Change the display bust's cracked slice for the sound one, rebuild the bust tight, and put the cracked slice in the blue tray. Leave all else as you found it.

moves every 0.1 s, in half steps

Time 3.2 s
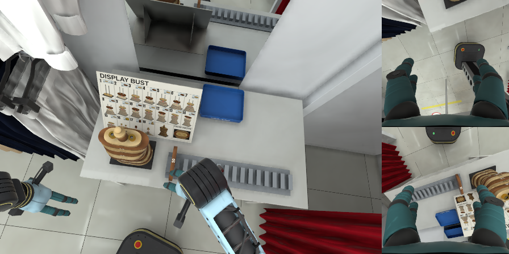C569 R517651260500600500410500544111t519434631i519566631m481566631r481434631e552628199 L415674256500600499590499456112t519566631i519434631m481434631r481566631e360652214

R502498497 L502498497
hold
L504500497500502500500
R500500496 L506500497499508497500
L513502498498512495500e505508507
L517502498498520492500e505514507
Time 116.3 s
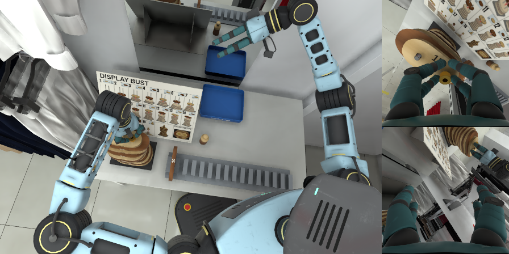C569 R541631368423564496458444429111t519434631i519566631m481566631r481434631e631641329 L466681309501600500587500550009t518515629i519490628m481481630r481518630e446637236

L517498503500602500500i500486503m500493501r500508501e503496511
L522500501500626500500m500496500r500504500e503496511
L524500497500638500500t500501500m500499500r500501500e502496508
L524498493500642500500
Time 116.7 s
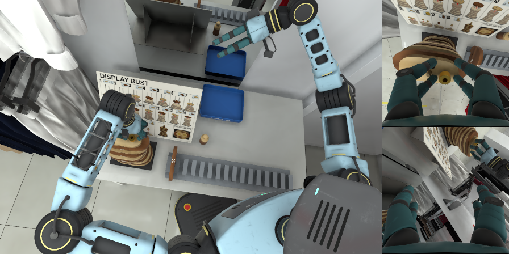C569 R542631368423564496458444429111t519434631i519566631m481566631r481434631e631641329 L469681310500600499600499491031t518524631i519477631m481477631r481525631e446637237

L521498491500642500500
L519498486500642500500
L517500482500644500500
L514500478500644500500e498502492
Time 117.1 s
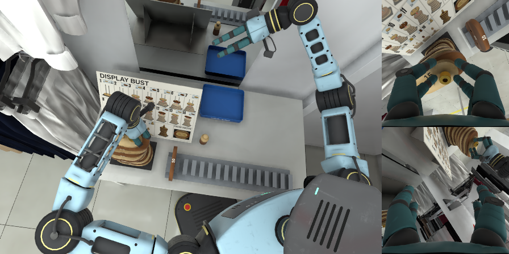C569 R541631368423564496458444429111t519434631i519566631m481566631r481434631e631640329 L472681308500600500563500423032t518524631i519476631m481476631r481524631e446637237

L511498476500644500500e498496487
L506498476500642500500
L502498476498636499500
L500498484497598501500
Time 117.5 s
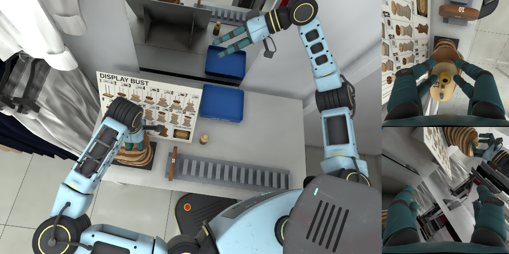C569 R542631368423564496458444429111t519434631i519566631m481566631r481434631e631641329 L473681305500600500489500401032t518524631i519476631m481476631r481524631e445637234

L499500490499556502500
L500500496500522500500
hold
hold
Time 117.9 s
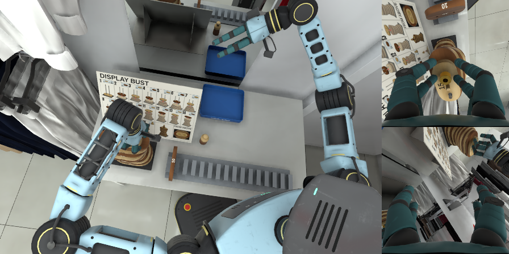C569 R541631368423564496458444429111t519434631i519566631m481566631r481434631e631641329 L473681304500600500465500406032t518524631i519476631m481476631r481524631e445638233

hold
hold
Lt500495500i500504500m500505500r500495500
hold
Lt500495500i500504500m500505500r500495500
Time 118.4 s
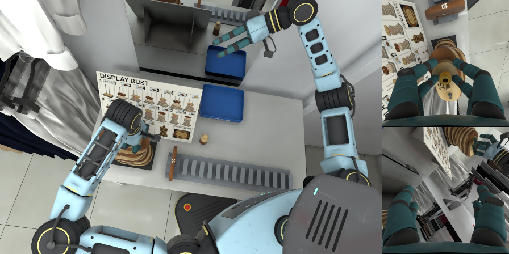C569 R542631368423564496458444429111t519434631i519566631m481566631r481434631e631641329 L473681304500600500465500406025t518520631i519479631m481480631r481521631e445638233

Lt500495500i500504500m500505500r500495500
Lt500496500i500504500m500504500r500495500
Li500504500m500501500r500499500
Lt500496498i500505498m500507497r500493497
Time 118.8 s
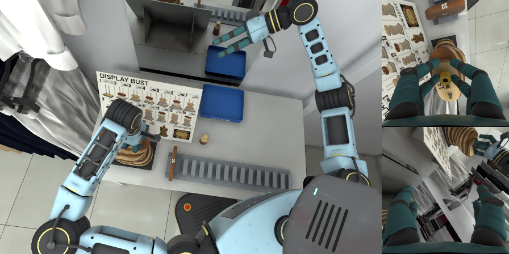C569 R542631368423564496458444429111t519434631i519566631m481566631r481434631e631641329 L473681304500600500465500406016t518516631i519483631m481482631r481519632e445638233

Lt500491496i500514494m500516493r500483493
L503498502500476500500t500486493i500521489m500525488r500475488
L505498507500430500500t500487494i500520490m500526487r500473487
L503496515500388500500t500492496i500512494
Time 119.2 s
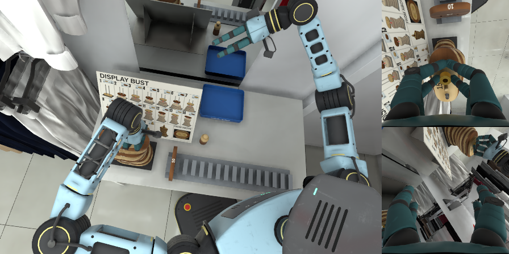C569 R541631368423564496458444429111t519434631i519566631m481566631r481434631e631641329 L473681305500600500485500401000t518507627i519496625m481483630r481517631e445638234

L501496519500362500500t500494497i500509495m500524488r500475488e505496524
L496496520500354500500t500495498i500508496m500523489r500477489e506490522
L492498518502350501500t500496498i500507497m500522490r500478490
L487498516502350501500i500506497
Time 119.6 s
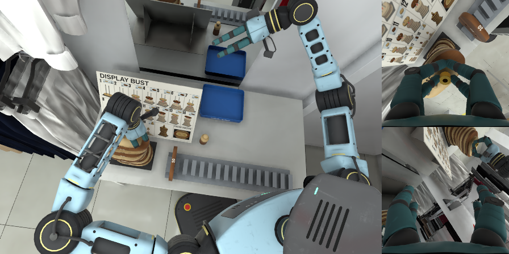C569 R542631368423564496458444429111t519434631i519566631m481566631r481434631e631641329 L472681308500600499561499421000t518507627i519495626m481483630r481517631e446637237

L484496512502350501500t500496499m500521491r500479491
L482496508502350501500t500497499i500505498r500480491
L479496504502350501500m500520492
L478498499500348500500t500508504i500490506m500502501r500498501e499498497
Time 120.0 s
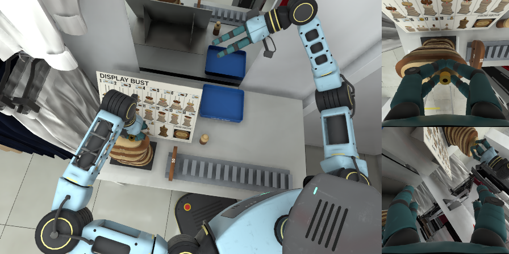C569 R541631368423564496458444429111t519434631i519566631m481566631r481434631e631641329 L469681310501600500600499491000t518507628i519495626m481483631r481517631e446637237

L479498493500348500500i500490505e498494492
L483496490500374500500m500503500
L490494492500418500500m500505499r500496499
L496492495m500506499
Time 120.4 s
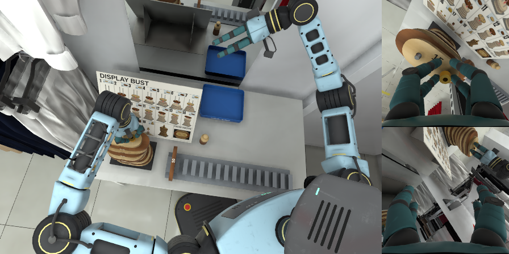C569 R542631368423564496458444428111t519434631i519566631m481566631r481434631e632640329 L466681309501600500585499553013t518515631i519486631m481482632r481518632e446636236

Lr500495499
Lm500507498r500494498
hold
Lm500508498r500493498
Lm500508497
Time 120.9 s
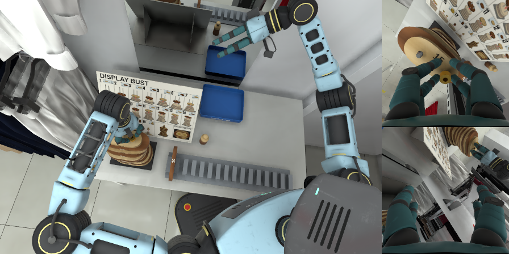C569 R541631368423564496458444429111t519434631i519566631m481566631r481434631e632640329 L466680309501600500583499556014t518515631i519485631m481482632r481518632e446636235

L503496499r500492497
L503488499m500509497
L497478496502502501500m500509497r500491497
L474464485502512501500
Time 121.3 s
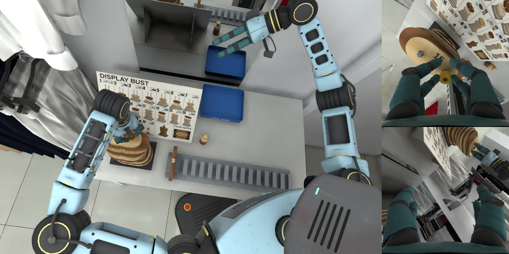C569 R541631368423564496458444429111t519434631i519566631m481566631r481434631e632640329 L466678309501600500583499555014t518515631i519485631m481483632r481518632e446636236

L447456473499522502500m500510496r500490496
L417464461499534502500
L395478453499542502500m500511496r500489496
L385492456499548502500m500511496
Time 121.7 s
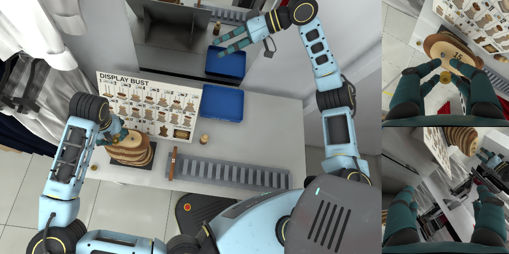C569 R542631368423564496458444429111t519434631i519566631m481566631r481434631e632640329 L452673303500600500592499539014t518515631i519485631m481483632r481518631e445635230

L382498466499550502500r500488496
L384498486499550502500m500512495
L386498503499550502500
L389502518499550502500r500487496
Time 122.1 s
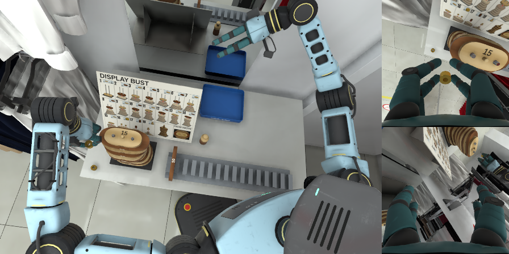C569 R541631368423564496458444429111t519434631i519566631m481566631r481434631e632640329 L433673301501600500599499512014t518515631i519485631m481483631r481518631e444636227

L395510529499550502500m500513495e510492556
L414544528501542503500r500486495e509500546
L437580522501530503500
L464612512503518504500m500514495r500485495
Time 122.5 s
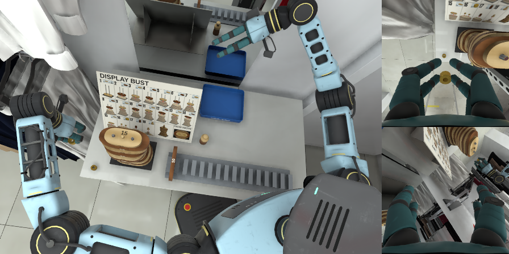C569 R541631368423564496458444429111t519434631i519566631m481566631r481434631e631641329 L420681306501600499599499490014t518515631i519485631m481483631r481517632e445636234

L485632506
L497640501m500515495
L503644499501500503500r500484494
L503644499
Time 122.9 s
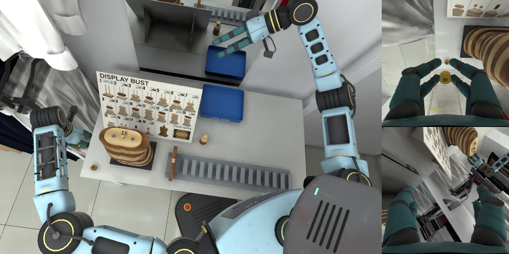C569 R541631368423564496458444428111t519434631i519566631m481566631r481434631e632640329 L418703306500600499599500487014t518515631i519485631m481483631r481517632e445643234

L504646500m500516495
L504646500m500516494r500483494e512546523
L505646498m500517494e515548531
L504646497502500501500e521552537
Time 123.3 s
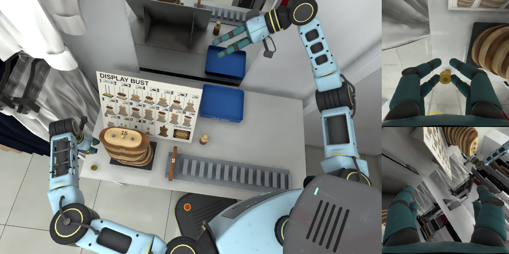C569 R541631368423564496458444429111t519434631i519566631m481566631r481434631e632641329 L418727306500600499599500488014t518515631i519485631m481483632r481517632e447650238

L504638497r500482493
L505608498m500518493
L505572498
L505542498
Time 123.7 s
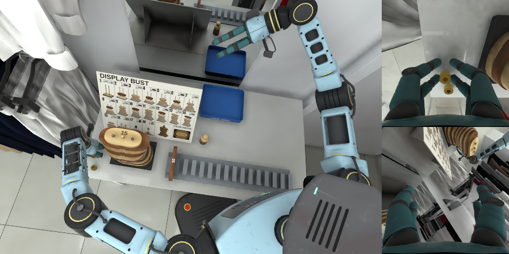C569 R541631368423564496458444429111t519434631i519566631m481566631r481434631e631641329 L418743306500600500599500487014t518515631i519485631m481483632r481517632e450658243

L505528498m500519492r500481492
hold
hold
Lm500520492r500480492
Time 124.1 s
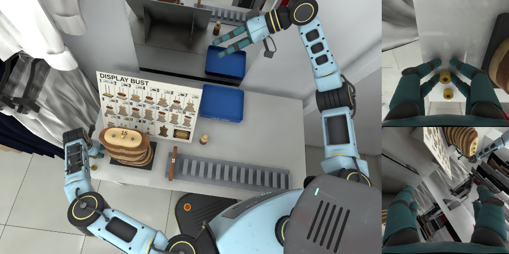C569 R542631368423564496458444428111t519434631i519566631m481566631r481434631e631641329 L418746306500600500599500487014t518515631i519485631m481483632r481517632e451660244

hold
Lr500480491
Lm500521491
hold
Lr500479491
Lt500513499i500488500m500510493r500491493
Lt500516499m500507494r500493494
Lt500516499m500506494r500495494
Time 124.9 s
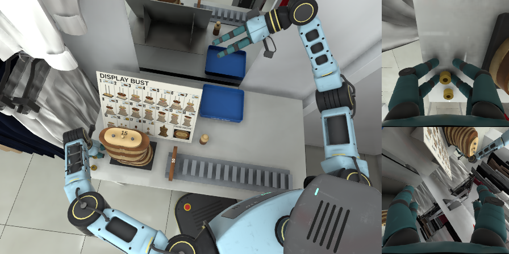C569 R541631368423564496458444429111t519434631i519566631m481566631r481434631e631641329 L418746306500600500599500487029t518524631i519479631m481483630r481517630e451660244

Lt500510499i500493500m500504496r500496496
Lt500505500i500494501m500502498r500498498
Lt500498501m500501499r500499499
L501490498t500495501i500495501m500499500r500501500
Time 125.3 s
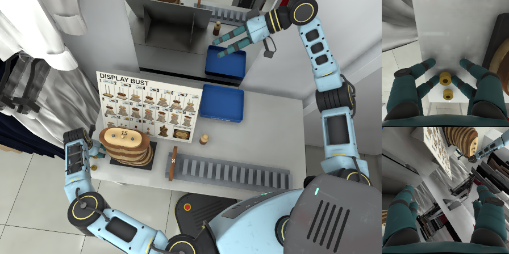C569 R542631368423564496458444429111t519434631i519566631m481566631r481434631e631641329 L418746306500600500599500487043t518533630i519474631m481482628r481518628e451660244

L501474498t500494501m500498501r500503501
L501442498t500496499i500509498m500505500r500495500
L504406497t500498500i500502500m500493503r500507503
L504376497m500492503r500508503
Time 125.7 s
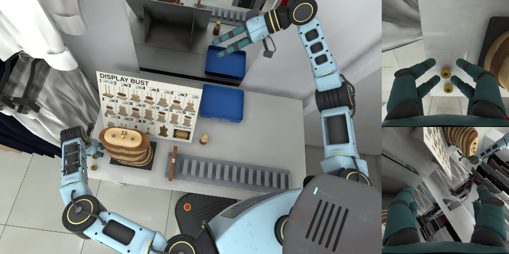C569 R541631368423564496458444429111t519434631i519566631m481566631r481434631e631641329 L418739306500600500599500487035t518527631i519476631m481482629r481518629e449656241

L504362497e481444469
L503356499e485444478
L503354499m500498500
L503354499
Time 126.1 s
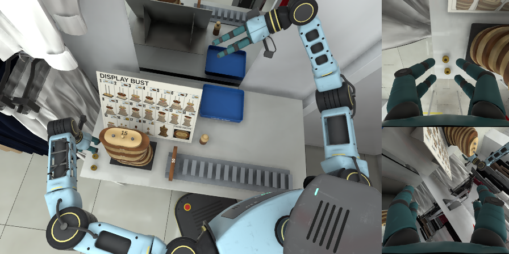C569 R541631368423564496458444429111t519434631i519566631m481566631r481434631e631641329 L418717306499600501599501487037t518527631i519473631m481474631r481527631e446647235

L503354499
L503354499
L503352499
L513360498498510499500
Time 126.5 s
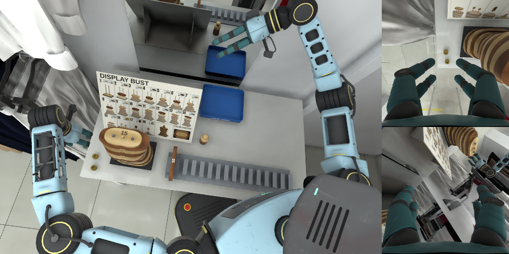C569 R541631368423564496458444429111t519434631i519566631m481566631r481434631e631641329 L418694306500600501599501487037t518527631i519473631m481473631r481527631e445641234

L528370499498526499500e504458509
L550400500498550499500
L572436499498572499500
L586468497498590499500
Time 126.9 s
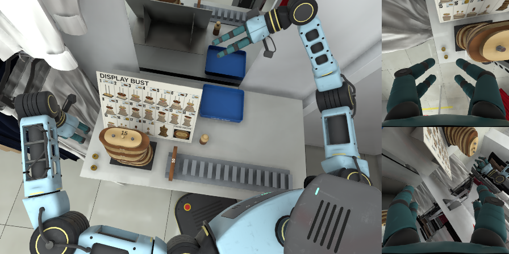C569 R541631368423564496458444429111t519434631i519566631m481566631r481434631e632640329 L424677306500600501594501466037t518527631i519473631m481473631r481527631e445636233

L593488497498598499500
L595496498498602499500
L597498499498604499500
L597500499498604499500e501496498
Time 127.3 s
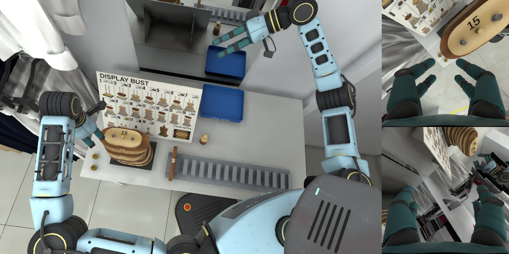C569 R541631368423564496458444429111t519434631i519566631m481566631r481434631e632640329 L438675306499600500563501422037t518527631i519473631m481473631r481527631e445636231

L598500500499604497500
L597498499499604497500
L598498497499604497500
L582498497499586497500
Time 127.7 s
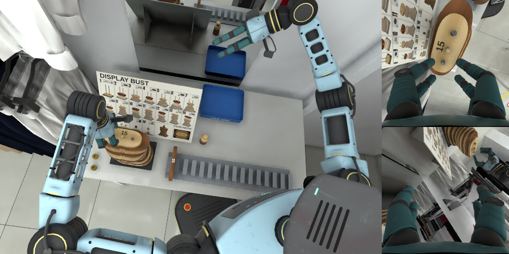C569 R541631368423564496458444429111t519434631i519566631m481566631r481434631e631641329 L453675306499600500510500401037t518527631i519473631m481473631r481527631e445636231

L554500498498556499500
hold
hold
hold
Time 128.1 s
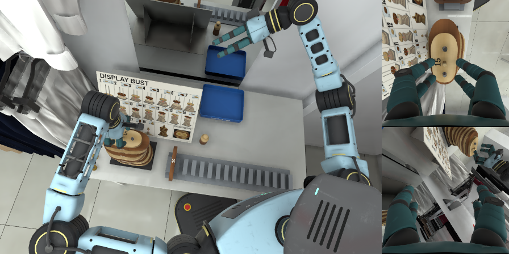C569 R542631368423564496458444429111t519434631i519566631m481566631r481434631e631641329 L460676306499600500486500401037t518527631i519473631m481473631r481527631e445636232

hold
Lt500501500i500499500m500499500
Lt500511502i500489502m500489502r500511502
Lt500530501i500467500m500466500r500534500
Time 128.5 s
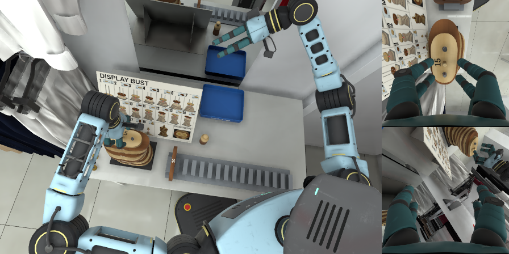C569 R541631368423564496458444429111t519434631i519566631m481566631r481434631e631641329 L460676306500600500486500401049t518533632i519468632m481468632r481532632e445636232

Lt500554490i500450492m500446490r500554490
Lt500550484i500444481m500446482r500555482
Lt500537481i500460481r500537483
Lt500518487i500477485m500479486r500521486
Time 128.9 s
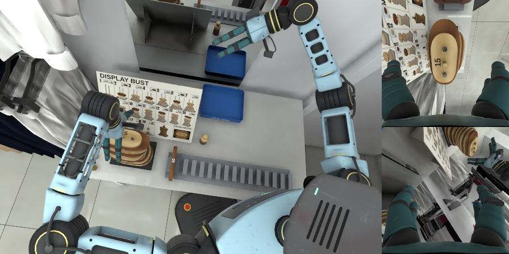C569 R541631368423564496458444429111t519434631i519566631m481566631r481434631e631641329 L460676306500600500486500401112t518590617i519411618m481412618r481588619e445636232

hold
hold
L504528500t500493505i500506504m500506504r500495503
L504556500503500499500t500487509i500513509m500513508r500487508
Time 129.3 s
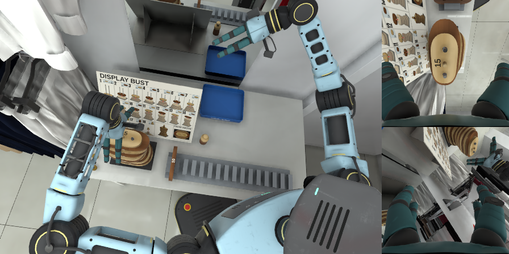C569 R542631368423564496458444429111t519434631i519566631m481566631r481434631e631641329 L460677306500600500486500401112t518590616i519409616m481409616r481591616e445636232

L504582500t500487508
L504588497t500488508i500510506m500512508r500489507
L504578497t500489507i500510506m500512508r500489507
L504560497t500488507i500509505m500511507r500489506
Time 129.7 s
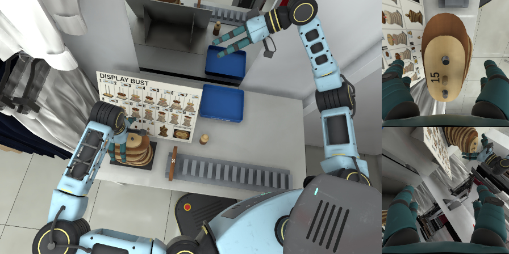C569 R541631368423564496458444429111t519434631i519566631m481566631r481434631e631641329 L460691307500600501486501401112t518575626i519422624m481424626r481577625e445640231

L501536498t500494504i500508505m500507504r500493504
L502516497500500500500t500495503i500506504m500506504r500494504
Li500505503
Li500505503m500503502r500496503
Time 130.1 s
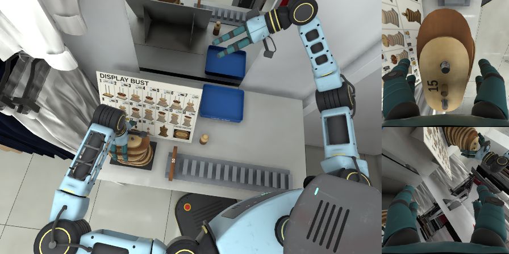C569 R541631368423564496458444429111t519434631i519566631m481566631r481434631e631641329 L460694306500600501486501401112t518568630i519429629m481431630r481570629e445641231

hold
Lr500498501
Lt500487501i500512502m500514501r500487501
Li500513501r500486501
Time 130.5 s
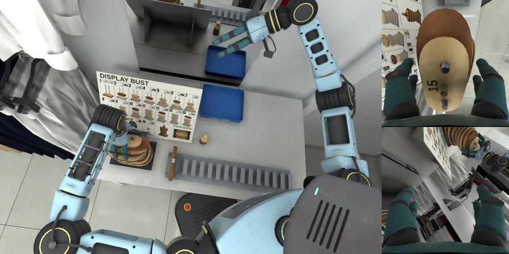C569 R541631368423564496458444429111t519434631i519566631m481566631r481434631e631641329 L460694306500600500486501401108t518561631i519437631m481438631r481562631e445641231

Lt500488500i500512500m500512500r500488500
Lt500490500i500511500m500510500r500489500
Lt500496500i500504500m500504500r500496500
Lt500501500i500499500m500498500r500496500
Lt500493500i500511501m500511501r500490501
Lt500484501i500525501m500525501r500477501
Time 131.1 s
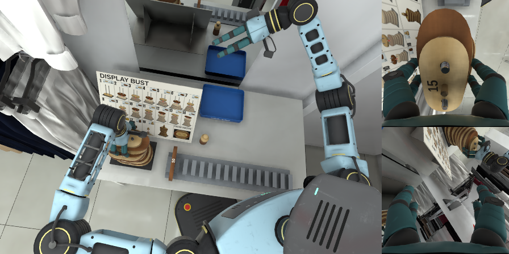C569 R541631368423564496458444429111t519434631i519566631m481566631r481434631e631641329 L460694306500600501486501401089t518551631i519446631m481446631r481551631e445641231

Lt500477500i500536499m500536499r500466499
Lr500467498
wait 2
L501478498
L501456498
L503436499e502478508
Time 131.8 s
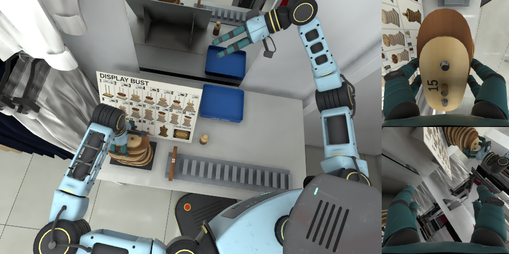C569 R541631368423564496458444429111t519434631i519566631m481566631r481434631e631641329 L460692306500600501486501401087t518551631i519448631m481448632r481551632e445641231

L503428499e502476505
L503426499e502476508
L505426498e503478511
L522424501
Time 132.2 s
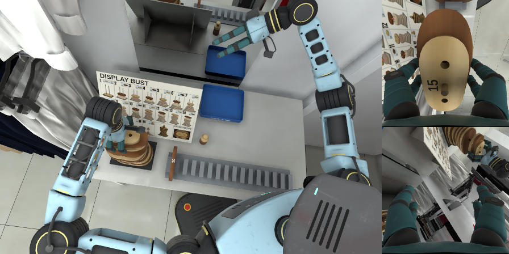C569 R541631368423564496458444429111t519434631i519566631m481566631r481434631e631641329 L460681306500600501486501401087t518551631i519448631m481448632r481551632e445637231

L546424507
L578440511
L603458516
L621476517
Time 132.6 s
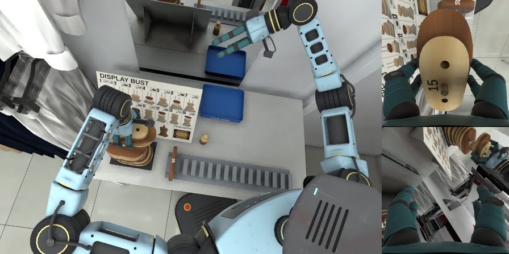C569 R541631368423564496458444429111t519434631i519566631m481566631r481434631e631641329 L470671308500600501486501401087t518551631i519448631m481448632r481551632e446634237

L627484518
L629486519e529484571
L629488519e536480575
L629488519
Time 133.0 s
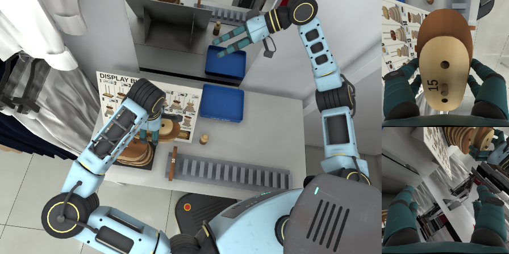C569 R541631368423564496458444429111t519434631i519566631m481566631r481434631e631640329 L490669312499600500486500401087t518551631i519448631m481448632r481551632e451631248

L630488517
L629488519
L630488517
L629488519
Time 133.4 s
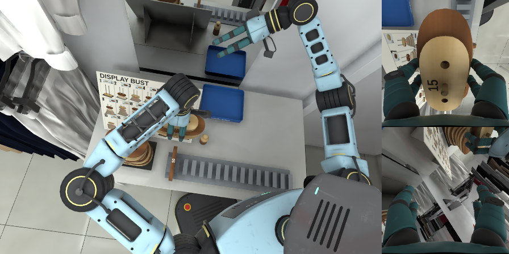C569 R542631368423564496458444429111t519434631i519566631m481566631r481434631e631640329 L510668315499600500486500401087t518551631i519448631m481448632r481551632e459629261

L629488519501498498500e576480574
L629488519e581476568
L629488519
L630490517
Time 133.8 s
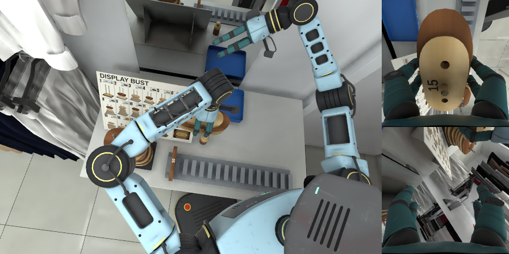C569 R542631368423564496458444429111t519434631i519566631m481566631r481434631e631641329 L531666319499600500487500401087t518551631i519448631m481448632r481551632e472625273

L625496517
L615520516
L600548514
L579580510
